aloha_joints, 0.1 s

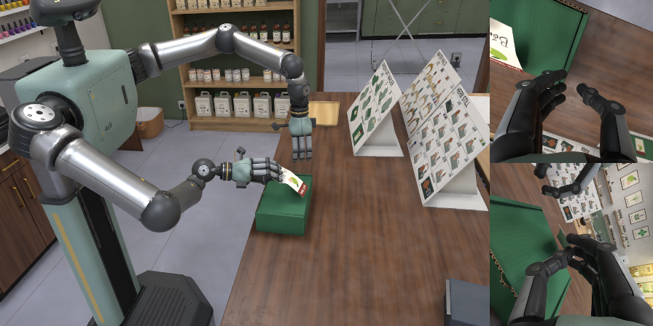R joints 60 10 -117 98 79 -60 53, 591 89 150, 95 26 -17, 25 -30 92, 0, tips 0 -4 143, 23 2 145, 0 8 146, -23 -1 145. L joints 101 30 -114 71 -69 20 56, 653 225 140, 3 -13 -99, -24 96 -14, 16, tips 0 18 145, 23 -16 147, 0 -16 146, -23 -16 146. Torso joints 740. Base. Camera 761 -896 819, -23 82 -53, 97 22 -8
[1.770, 0.526, -1.986, 1.232, -1.209, 0.343, 0.979, 0.12, 0.000, 0.018, 0.145, 0.023, -0.016, 0.147, 0.000, -0.016, 0.146, -0.023, -0.016, 0.146, 1.042, 0.180, -2.039, 1.717, 1.376, -1.048, 0.924, 0.00, 0.000, -0.004, 0.143, 0.023, 0.002, 0.145, 0.000, 0.008, 0.146, -0.023, -0.001, 0.145, 0.740, 0.000, 0.000, 0.000]

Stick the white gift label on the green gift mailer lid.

[1.772, 0.524, -1.986, 1.232, -1.211, 0.344, 0.980, 0.13, 0.000, 0.018, 0.145, 0.023, -0.016, 0.147, 0.000, -0.016, 0.147, -0.023, -0.016, 0.146, 1.009, 0.196, -1.983, 1.737, 1.324, -1.070, 0.924, 0.00, 0.000, 0.016, 0.131, 0.023, -0.004, 0.141, 0.000, -0.019, 0.129, -0.023, -0.004, 0.144, 0.739, 0.000, 0.000, 0.000]
